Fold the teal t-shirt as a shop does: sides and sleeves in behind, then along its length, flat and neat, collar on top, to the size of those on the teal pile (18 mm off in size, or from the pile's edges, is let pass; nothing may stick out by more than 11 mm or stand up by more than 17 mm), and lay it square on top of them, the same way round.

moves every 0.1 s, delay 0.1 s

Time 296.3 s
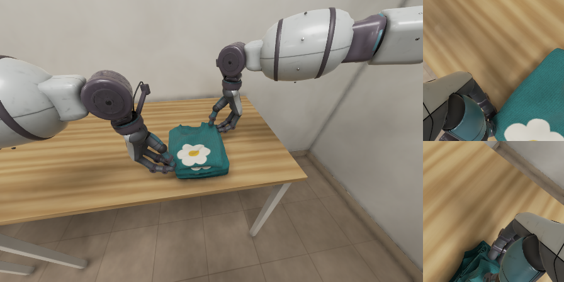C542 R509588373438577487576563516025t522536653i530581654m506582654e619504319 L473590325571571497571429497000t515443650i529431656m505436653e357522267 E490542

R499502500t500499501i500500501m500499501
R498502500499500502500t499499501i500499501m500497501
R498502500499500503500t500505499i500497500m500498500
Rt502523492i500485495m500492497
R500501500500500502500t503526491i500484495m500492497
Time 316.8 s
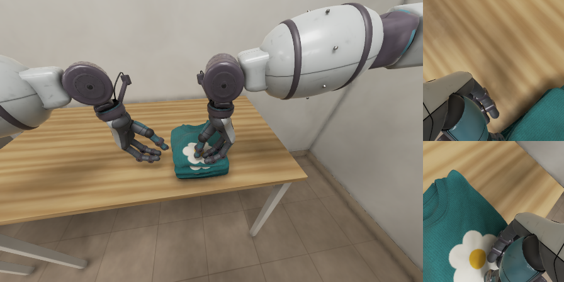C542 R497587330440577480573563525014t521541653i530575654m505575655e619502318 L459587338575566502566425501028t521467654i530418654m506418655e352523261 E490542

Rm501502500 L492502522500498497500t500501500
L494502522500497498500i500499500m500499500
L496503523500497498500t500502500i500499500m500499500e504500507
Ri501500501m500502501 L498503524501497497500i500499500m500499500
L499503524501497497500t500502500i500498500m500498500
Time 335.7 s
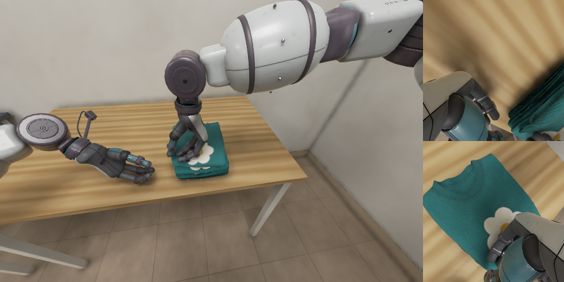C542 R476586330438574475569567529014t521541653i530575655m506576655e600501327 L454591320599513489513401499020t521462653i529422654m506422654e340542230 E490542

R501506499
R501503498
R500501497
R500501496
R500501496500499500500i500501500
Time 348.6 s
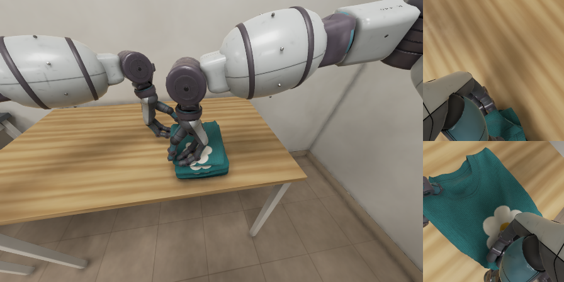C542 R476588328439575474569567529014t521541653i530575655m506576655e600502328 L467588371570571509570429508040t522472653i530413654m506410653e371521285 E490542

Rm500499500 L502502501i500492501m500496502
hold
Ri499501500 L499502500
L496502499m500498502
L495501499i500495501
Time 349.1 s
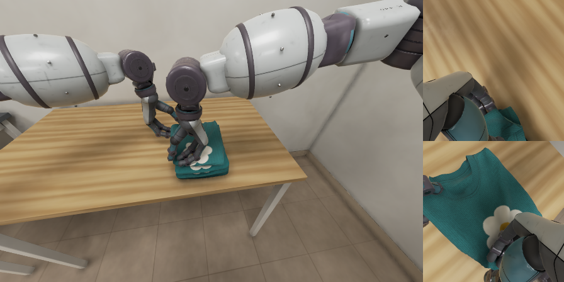C542 R476588328439575474569567529014t521541653i530576654m506575655e600502327 L467588371570571508570429508044t522472653i530408655m506408655e371521285 E490542

R500498500 L495499499i500503500m500502500
R500493500 L493498499i500506499m500504499
R501489500i501501501 L491498498500500499500i500506499
R501486500 L490498497m500502499
R504487501i500499500 L490499497
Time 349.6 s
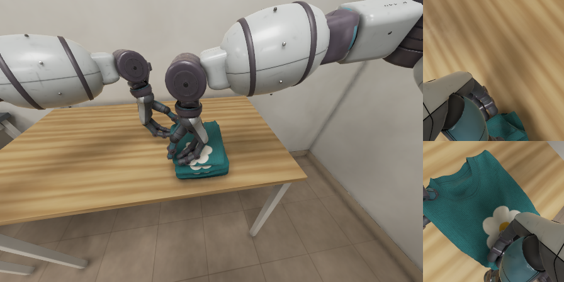C542 R477585328439575474569567529015t521541653i530577655m506575655e601500326 L464587370571570508570429508041t522472653i530411655m506411655e368521282 E490542

R512489505 L490499497500500499500
R520490509500501500500e519495490 L491499496
R525490513 L494500492500500499500
R526490517 L497500487500501498500
R525491521 L499500483500501498500e491500489
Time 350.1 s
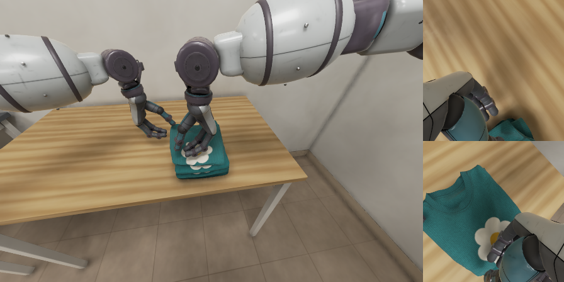C542 R484579332438575475569567529014t521541653i530576655m506575655e609498322 L459586368572569509569428508040t522472653i530412655m506412655e365522279 E490542

R522492526499501500500 L499501481500501498500e489499486
R518493530 L500501479500501497500
R514495534500501500500 L500501478500501497500
R509497536e499502501 L502502478500501497500
R504498538e493501504 L503501479500501497500
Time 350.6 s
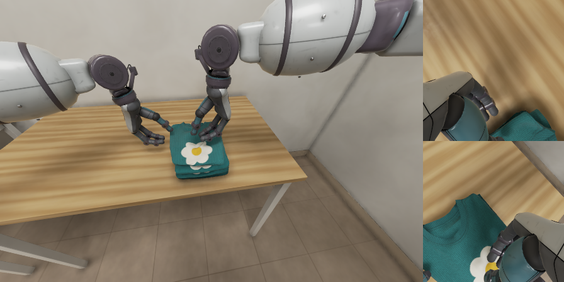C542 R496575349438574475569567527014t521541653i530576655m506575655e617501319 L459587356575565508565424506040t522472653i530412655m506412655e358523270 E490542

R499499538501501500500e488502507 L504501480500501497500
R496501537e487503508 L505501482500501497500
R494502533e485504509 L506500484
R494503526500501500500e486503508 L504500488500501499500
R497502514 L502500494500501499500
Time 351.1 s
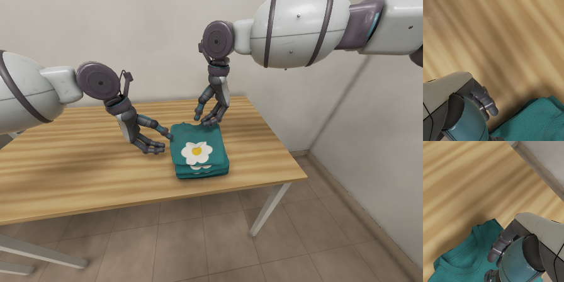C542 R495575368438574476569567527014t521541653i530576655m506575655e610503323 L462587346578562507562422505040t522472653i530412655m506412655e354524264 E490542

R499500504
hold
hold
L506502501
R500500500 L512503501
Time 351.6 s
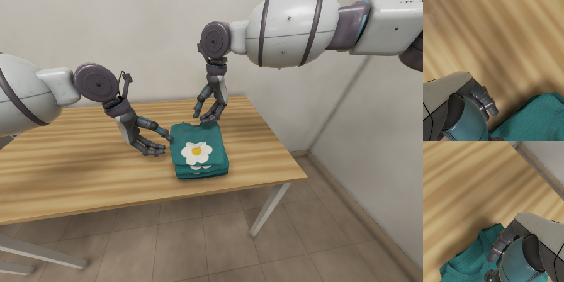C542 R494575370438574476569567527014t521541653i530576655m506575655e610503324 L462587345579562507561421505040t522472653i530412655m506412655e355525265 E490542

L514501501
L513497501
L512496501e507494509
L512497501
L511498501
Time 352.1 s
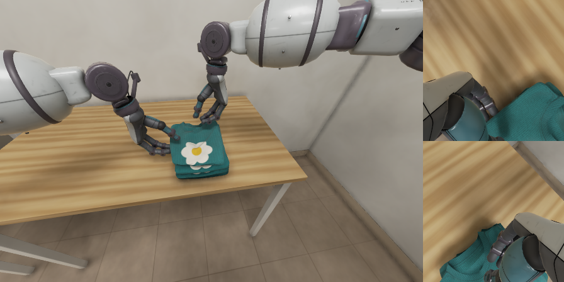C542 R494575370438574476569567527014t521541653i530576655m506575655e610503324 L470586346578562507561421505040t522472653i530412655m506412655e358523270 E490542

L510499500
L510499499
L510499499
L509499499
L509500499
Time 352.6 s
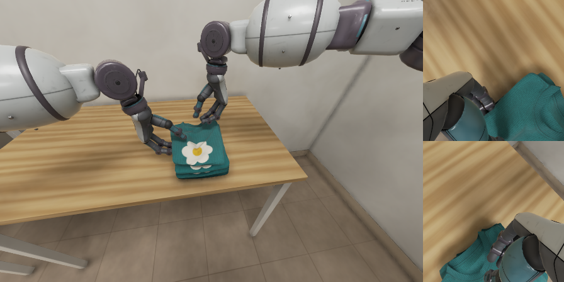C542 R494575370438574476569567527014t521541653i530576655m506575655e610503323 L475585345579562507561421505040t522472653i530412655m506412655e361523273 E490542

L506500497
L504501495
L502501494
L502501493
L502500493m499499500
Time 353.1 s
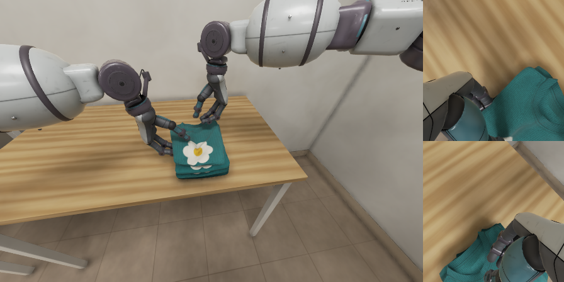C542 R494575370438574476569567527014t521541653i530576655m506575655e610503323 L477585343578562507562421505040t522472653i530412655m506412654e361523273 E490542

L502500493
L502500493
L502501494m500499501e499496498
L502501496e501496500
Lm500498501
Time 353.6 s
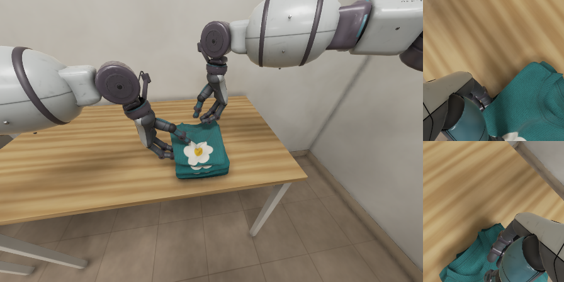C542 R494575370438574476569567527014t521541653i530576655m506575655e610503324 L478586340578562507562421505039t522472653i530412655m506413654e360522272 E490542

L500500500
hold
R498500500
R488502498 Lm500498500
R477505496
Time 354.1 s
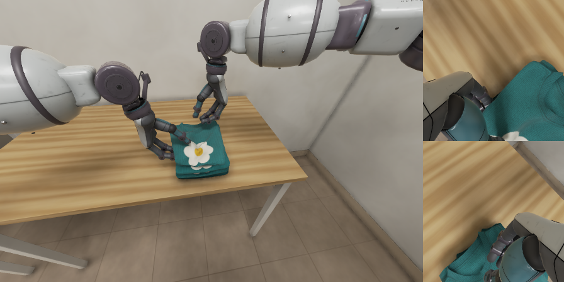C542 R492575370437574476569567527014t521541653i530576655m506575655e608503324 L478585339578562507562421505040t522472653i530412655m506411655e360522272 E490542

R472507495
R471507494e476498509
R472506494e476496508
R473506494
R480509496
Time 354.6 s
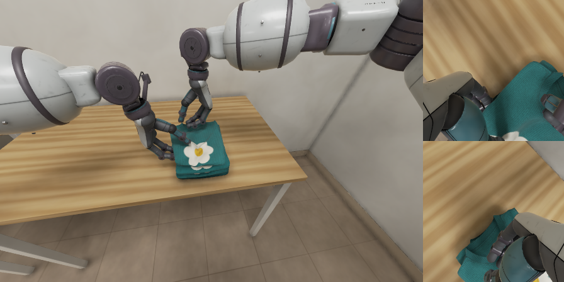C542 R477579367438574476570567527014t521541653i530576655m506575655e596503329 L478586340578562507561421505040t522472653i530412655m506411655e360522272 E490542

R487511497 Lm500501500
R493510499
R498509500
R500508500
R500509500 Lm501500500
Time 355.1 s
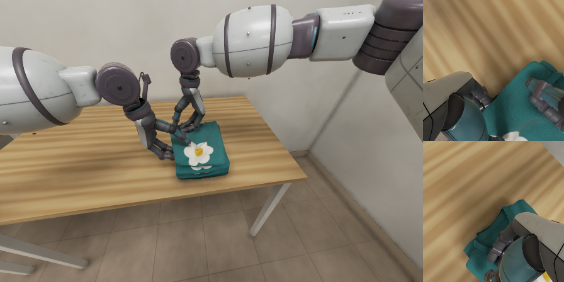C542 R473584366438574476569567527014t521541653i530576655m506575655e593505331 L478586340578562507561421505040t522472653i530412655m506412654e360522272 E490542

R499509500
R499508500
R500505501 L501500498
R500502502 L501500496
Rm500501500 L500500495m499499500
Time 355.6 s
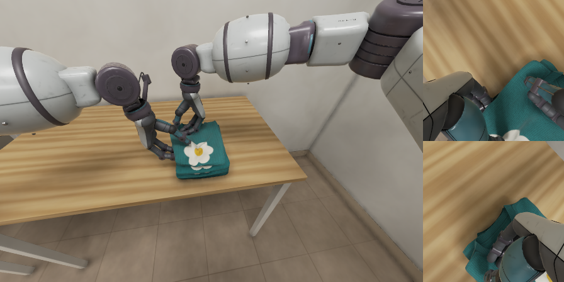C542 R473588366438574476569567527013t521541653i529575655m506574655e592508332 L479586339578562507561421505040t522472653i530412655m507412654e360522272 E490542

R499500502 L500500495
Rm500502500 L500500495
R500501503i501500500 L501501495
Rm500502500 L501501495
R500500502 L500500495
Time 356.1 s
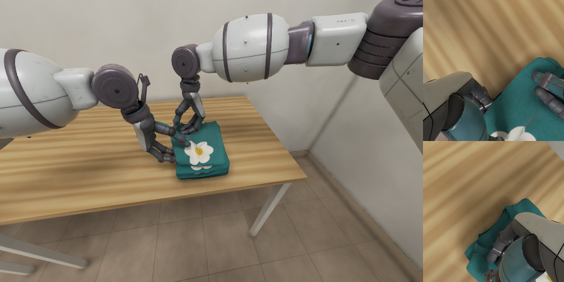C542 R473588367438574476569567526014t521541653i530575655m506575654e592508332 L479586336578562507561421505040t522472653i530412655m506412654e359522271 E490542

R500500502 L500500495m500500501
R500500502 L501500495
hold
hold
Ri499500500 Lm500500499
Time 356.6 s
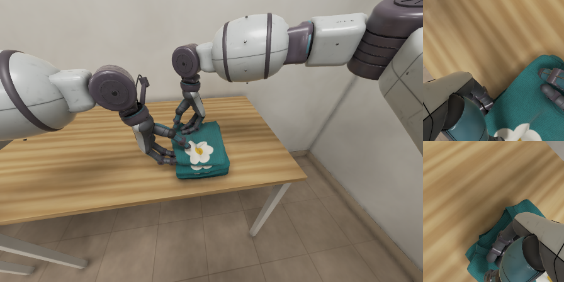C542 R473587368438574476569567526014t521541653i530575655m506576654e592508332 L479586334578562507561421505040t522472653i530412655m506412655e358522270 E490542

R499501501m500501501
hold
hold
R500500500i500501500
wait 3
Ri501501500 Lm500500501
L499500500
L496500500
Rm500500499 L492500499
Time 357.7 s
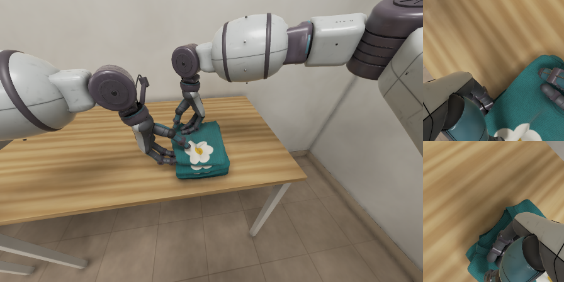C542 R473587368438574476569567527014t521541653i530576654m506576655e592508332 L478586334578562507561421505040t522472653i530412655m506412655e358522270 E490542

Rm500500499 L489500499
Rm500500501 L488500499
Rm500500501 L488500499m500500499
Ri499500501 L489500499
L489500499
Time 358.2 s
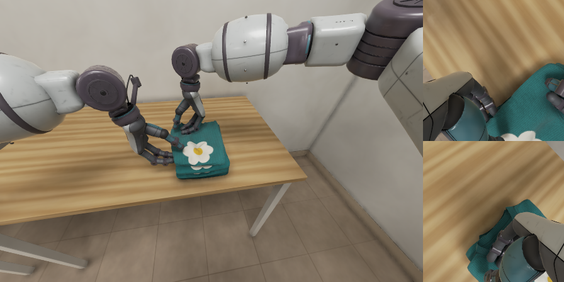C542 R473588368438574476569567527014t521541653i530576655m506575655e592508332 L472586333579561507561421505040t522472653i530412655m506412654e355523265 E490542

L488500499
Rm500501500 L488500499
L489500499
L488501504500500498500
Ri500500499 L487501510500500495500
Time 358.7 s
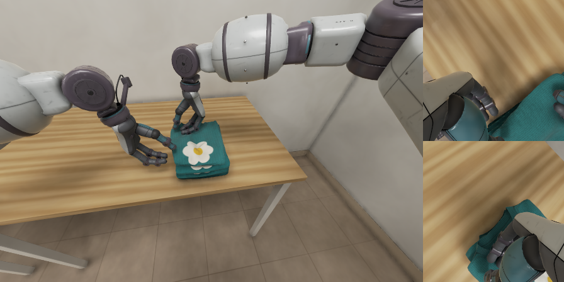C542 R473587368437574476569567527014t521541653i529575655m506575655e592508332 L466586334579561507560421505040t522472653i530412655m506412654e351525260 E490542

Ri501500499 L487502514500500493500e493506489
Re499496499 L487502515501500493500
L490502514501500494500
L494501514501499494500
L497502514501499494500
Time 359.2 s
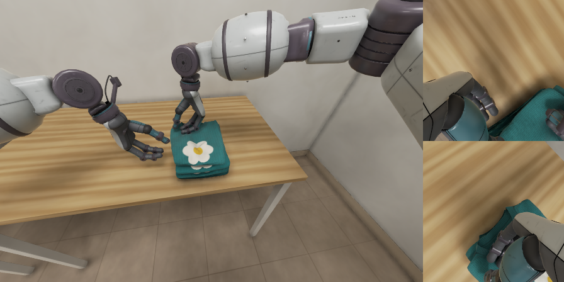C542 R473587368438574476570567527014t521541653i530575654m506575654e591506332 L461585341586551507550414504040t522472653i530412655m506412654e349528256 E490542

Ri499501501 L497502514500500495500
L496502514500500495500
L497502513501500495500
L497502509501500496500
L499501503
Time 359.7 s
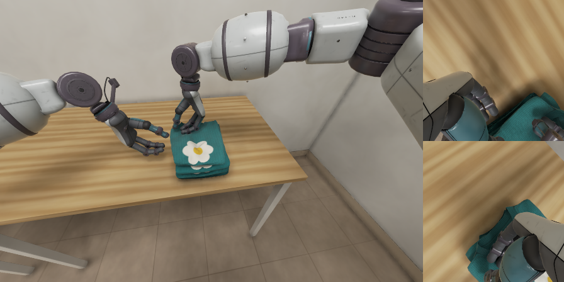C542 R473587368438574476570567527014t521541653i529575655m506575654e591506331 L459586348590543507542410503040t522472653i530412655m506412654e349532256 E490542

hold
hold
Ri501500500 L505500498
L510500497
L512501496e503496505
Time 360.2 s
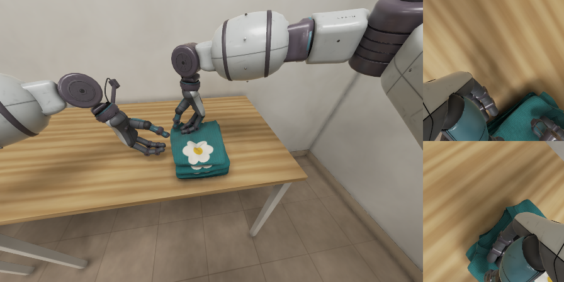C542 R473587368438574476570567527014t521541653i530575655m506575654e592506331 L462586347590542507542409503040t522472653i530412655m506412654e350532257 E490542

L512501496
L511498498
L511497500
Ri500501499 L511496501
L511495501
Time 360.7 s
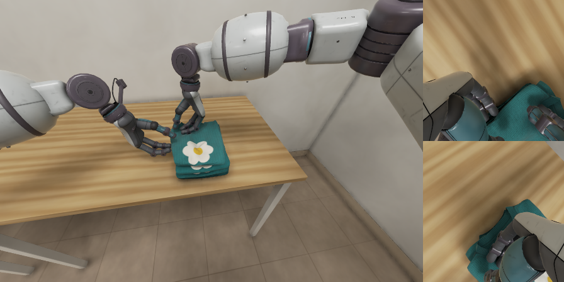C542 R473587368438574476570567527014t521541653i530575655m506575654e591506332 L467586346590542507542409503040t522472653i530412655m506412654e351531259 E490542

L512494502
Ri499501500 L514493502
Ri499500501 L515495501
L515498500
L514500499e506497509
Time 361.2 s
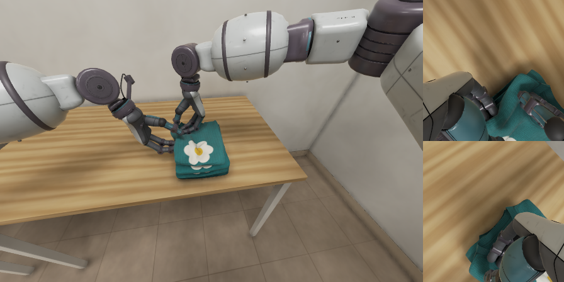C542 R473587368438574476570567527014t521541653i529575655m506575654e591506331 L475583347590542507542409503040t522472653i530412655m506412654e354530265 E490542

L514500499e506496509
L514500499e506498509
L514500499e507497509
Ri501501500 L514500499
L514500499m500500501
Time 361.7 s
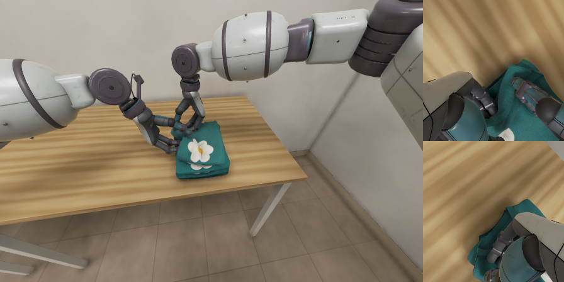C542 R473588368437574476569567527014t521541653i529575655m506576654e591507332 L482583346590542507542409503040t522472653i530412655m506412654e358529270 E490542

L514502499
L514500500
Ri500499500 L509500500
hold
hold
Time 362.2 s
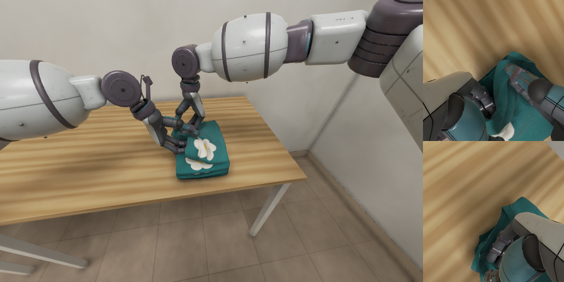C542 R473588368438574476569567527014t521541653i530575655m506575654e591507332 L487583346590542507542409503040t522472653i530412655m506412655e360529273 E490542

hold
Ri500501500
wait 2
R500502500
R500503500
Rm500500501 L501501498500500501500
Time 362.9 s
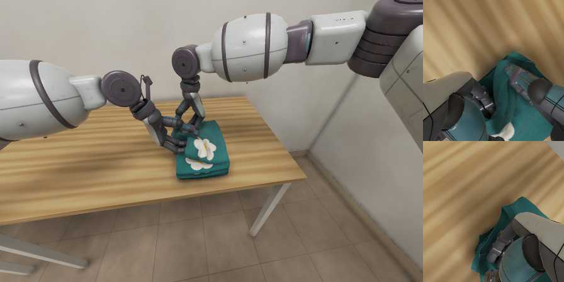C542 R473588368438574476570567527014t521541653i530575654m506575654e591507332 L487583346590542507542409503040t522472653i530412655m506412655e360529273 E490542

L501501495500500502500
L500501493500500503500
L500502493499500503500
Rm500502500 L500502494499500503500m500499499
L500502494500500503500i499501499
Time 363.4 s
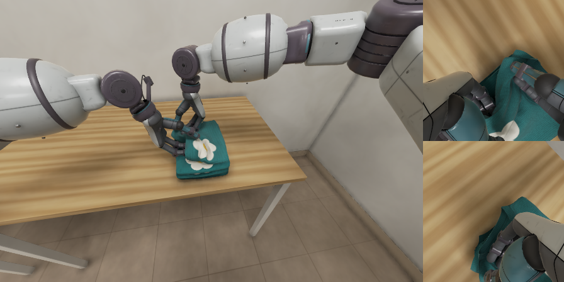C542 R473588368438574476570567527013t521541653i530575654m506574655e591507332 L487584343588547507547412504039t522472653i530412655m506413654e360527274 E490542

L501502494500500503500
L501502494499500503500m500497501
hold
Rm500502501 L500501499i501499500m500496501
Li501499501
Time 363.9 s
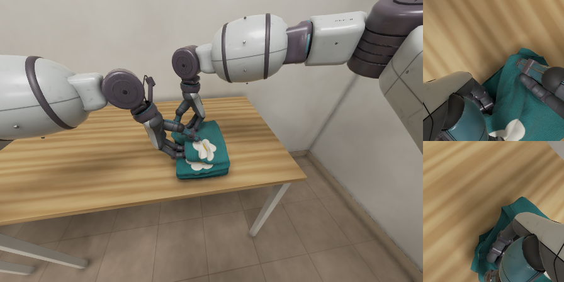C542 R473589368438574476570567527014t521541653i530575654m506575655e591507332 L487585341586550507550414504040t522472653i530411655m506412654e361526274 E490542

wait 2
L500501500m499496501
Rm500502500 Lt500497500i500503500m500501501
L500502499500500501500t500495500i500506500m500504501
Lm500505500
L501502499500500501500t500496500i500506500m500505500
L500502500500500502500t500496500i500506500m500506500
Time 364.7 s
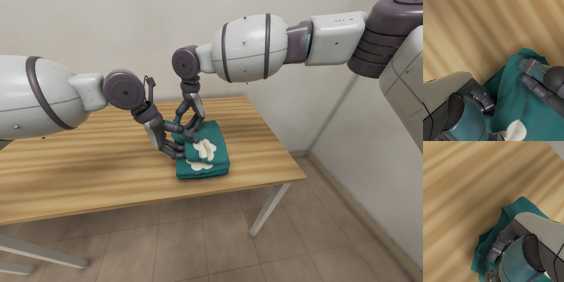C542 R473588368438574476570567526014t521541653i530575654m506575654e591507332 L487586340585552507551414504029t522467653i530417655m506417655e361525274 E490542

L500501500500500502500t499496500i500506500m500505500
L500501499500500502500t499496500i500506500m500505500
Rm500502501 L500502499t500496500i500506500m500505500
L500502500500500502500t500495500i500507500m500505500
L499502500t500495500i500507500m500506500
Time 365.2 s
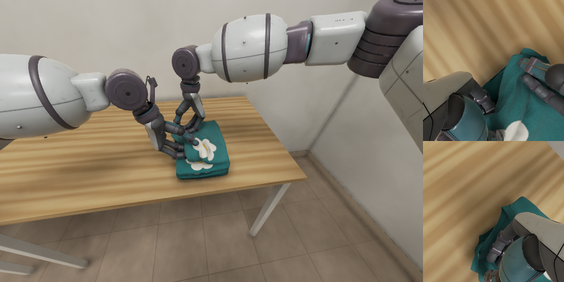C542 R473588368438574476570567526014t521541653i530575654m506575654e591507332 L487587340583555507554416504015t522461653i530426655m506426655e362524276 E490542

Rm500503501 L499501500499500502500t500495500i500507499m500506500
L500501499499500502500t500495500i500508499m500506500
Rm500503502 L500501499500500502500t500494499i500507499m500506499e502495502
L500501499500500502500t500493499i500507499m500506499e501494501
L500501500500500502500t500497500i500507499m500506500
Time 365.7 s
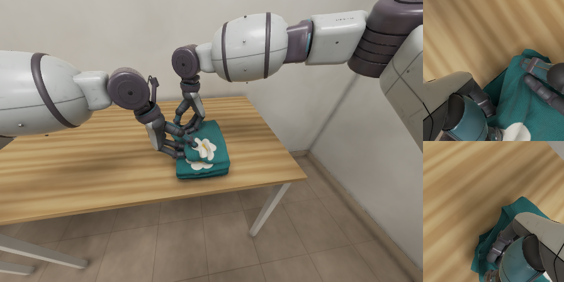C542 R473588368438574476570567526014t521541653i530575654m506575655e591507332 L486586339581558507557418505003t522457654i530434656m506434655e363522276 E490542

Rm500503501 L500501500500500502500t500498499i499503499m500506499
L500502499500500502500t501486496i499509497m500504498
Lt502472491i499517493m500508495
L500501500499500502500t504461485i498525489m501511494
L499502500t504461484m501512494
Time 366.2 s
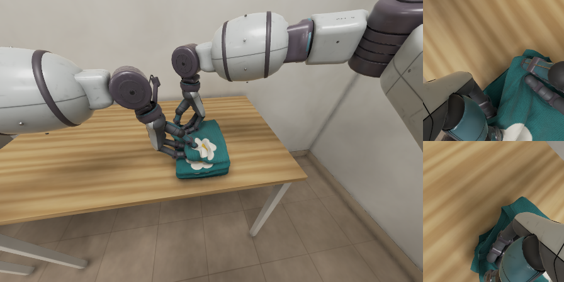C542 R473587368438574476570567526014t521541653i530575654m506575655e591507332 L486587339579560507560420505000t522456654i532435655m506437654e364521277 E490542

L499502499500500502500i496525488m501511494
Li496526488m501511494
hold
hold
Rm500503500
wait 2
